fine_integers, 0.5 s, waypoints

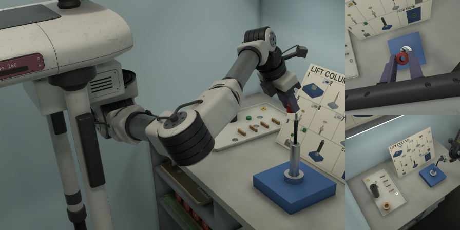R 669 -193 287, 45 -2 -89, -6 -100 0, 23. Base. Camera -106 -1036 819, 40 81 -43, 87 -48 -8
66916,-19342,28739,30434,-941,7337,2342,0,0,0

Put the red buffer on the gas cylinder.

68775,-19260,28083,30426,-934,7328,2046,-5,0,0
